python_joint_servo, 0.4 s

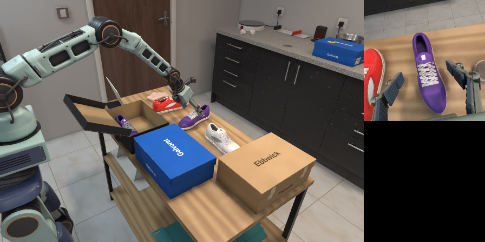R joints -6 67 1 67 5 14 -8, 794 91 83, 53 9 -84, 16 -99 0, 104. Torso joints 452. Base. Camera 79 -855 762, 48 70 -53, 83 -56 2
arm.servo_j([-0.102, 1.165, 0.011, 1.174, 0.090, 0.238, -0.144])
arm.gripper.move(0.104)
torso.move(0.452)
base.move(0.000, 0.000, 0.000)

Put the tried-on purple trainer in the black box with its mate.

arm.servo_j([-0.096, 1.269, 0.017, 1.034, 0.085, 0.273, -0.154])
